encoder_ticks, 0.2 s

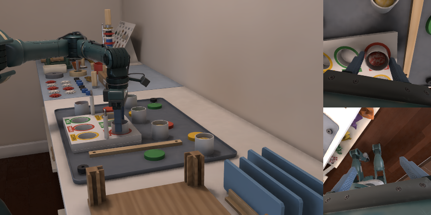R joints 121 50 -74 125 132 -108 85, 269 -175 296, -1 0 -100, 0 -100 0, 110. L joints 86 68 -88 110 88 -89 57, 420 321 58, 0 0 -100, 26 -97 0, 63. Torso joints 257. Base. Camera 860 -734 448, -26 92 -29, 96 27 -2
3423,2615,1209,3471,3544,816,3019,110,3023,2819,1048,3301,3049,1035,2701,63,257,0,0,2048

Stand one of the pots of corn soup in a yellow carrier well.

3423,2615,1209,3471,3544,817,3019,110,3028,2819,1053,3302,3053,1027,2702,63,257,0,0,2048
